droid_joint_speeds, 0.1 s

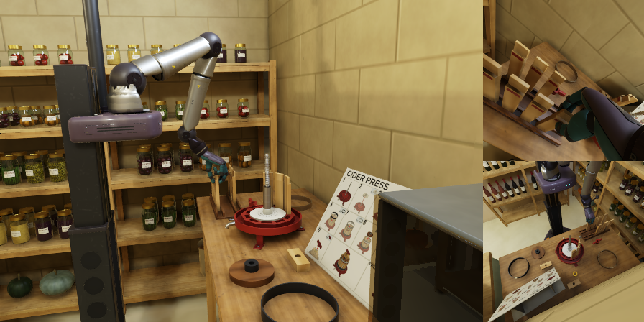R joints -28 69 16 122 42 -54 -8, 362 210 143, 0 0 -100, 100 -1 0, 12, tips 15 33 125, 24 60 125, 7 59 125, -10 40 64, -21 39 58. Torso joints 962. Base. Camera 199 -1204 515, 19 96 -20, 98 -20 -3

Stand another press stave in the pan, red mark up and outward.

[0.03, -0.49, 0.06, 0.23, 0.24, 0.20, -0.18, 1.00, 0.000, 0.000, 0.000, 0.000, 0.000, 0.000, 0.000, 0.000, 0.000, 0.000, 0.010, -0.007, 0.000, 0.000, 0.000, 0.000, 0.000, 0.000, 0.00]
